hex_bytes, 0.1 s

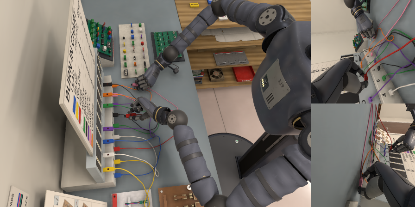R -71 982 720, -83 56 3, -7 -4 -100, 11, tips 12 28 125, 15 65 126, 7 43 74, -10 40 66, -22 39 60. L -81 859 481, -82 57 -11, 18 7 -98, 2, tips 14 -34 124, 16 -58 126, 7 -45 63, -10 -41 57, -22 -41 51. Base. Camera 992, 2 85 53, 100 -2 0

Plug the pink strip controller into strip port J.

800800800800800800E1E80080080080080080080080080080080080080080080078E7ED8DB800800800FFF8007E07F380581A7F3800800800800800800800800800800800800
